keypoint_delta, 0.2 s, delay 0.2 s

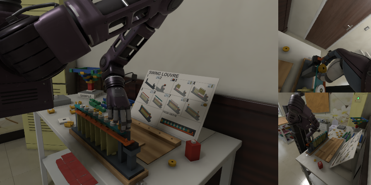R -45 216 469, 0 100 0, 34 0 -94, 30, tips 13 18 104, 20 61 105, 5 61 105, -8 34 55, -18 33 50. Base. Camera 1143, 1 23 97, 100 -2 0

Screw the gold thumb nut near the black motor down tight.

R500500500504500492494500508t500504500i500495500m500495500r500500500l500500500 B500500500
